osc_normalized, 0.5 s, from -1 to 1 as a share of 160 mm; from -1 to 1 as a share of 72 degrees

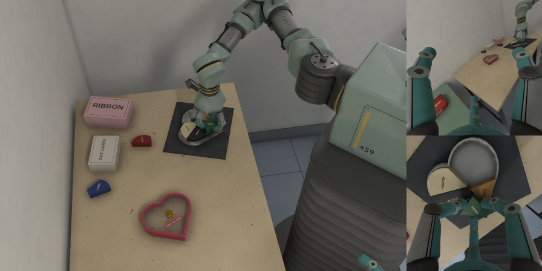R 76 -514 46, 0 1 -100, -78 63 1, 31, tips 0 -24 145, 20 11 145, -21 11 145. L 443 69 286, 6 -100 -7, -99 -7 12, 142, tips 0 82 147, 71 -41 147, -71 -41 147. Base. Camera 842 38 1139, -50 -38 -77, -59 81 -1

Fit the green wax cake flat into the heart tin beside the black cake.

[0.004, -0.001, -0.008, 0.000, 0.000, 0.000, 0.52, 0.000, -0.040, 0.012, 0.062, 0.022, 0.019, -0.059, 0.032, 0.020, 0.000, 0.000, 0.000, 0.000, 0.000, 0.000, -1.00, 0.000, 0.000, 0.000, 0.000, 0.000, 0.000, 0.000, 0.000, 0.000, 0.000, 0.000, 0.000]
